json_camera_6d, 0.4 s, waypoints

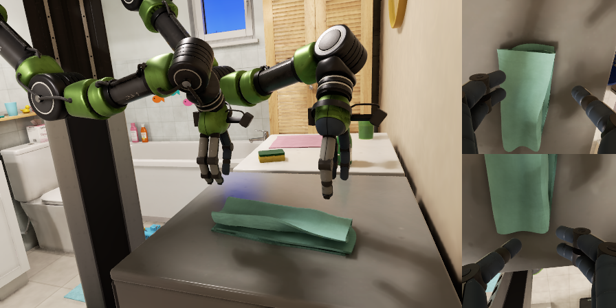R -23 40 704, 9 96 25, -38 26 -89, 40, tips 0 -29 146, 12 28 147, -12 28 147. L 186 47 599, 8 97 25, -47 25 -85, 78, tips 0 48 146, 12 -47 147, -12 -47 147. Camera 1191, -9 -97 -25
{"right": {"position": [-0.023, 0.040, 0.704], "rotation": [0.922, 0.014, -0.388, -0.378, 0.264, -0.888], "gripper": 0.040, "thumb": [0.000, -0.029, 0.146], "index": [0.012, 0.028, 0.147], "middle": [-0.012, 0.028, 0.147]}, "left": {"position": [0.186, 0.047, 0.599], "rotation": [0.881, 0.045, -0.471, -0.466, 0.254, -0.847], "gripper": 0.078, "thumb": [0.000, 0.048, 0.146], "index": [0.012, -0.047, 0.147], "middle": [-0.012, -0.047, 0.147]}}

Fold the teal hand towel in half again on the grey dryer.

{"done": true}
